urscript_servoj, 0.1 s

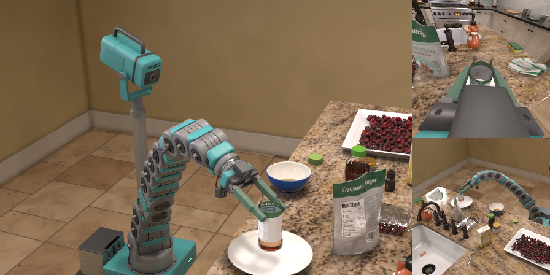R joints 42 11 1 4 16 21 -14, 652 -463 1051, 82 -42 -37, -46 -89 -1, 53. Torso joints 193. Camera 1017 -1614 1755, -38 84 -40, 92 40 -3
servoj([0.7378, 0.1951, 0.0126, 0.0718, 0.2768, 0.3713, -0.2428])
rq_move(86)
set_torso([0.193])

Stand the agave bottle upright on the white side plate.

servoj([0.7319, 0.1839, 0.0148, 0.0972, 0.2778, 0.3491, -0.2610])
rq_move(104)
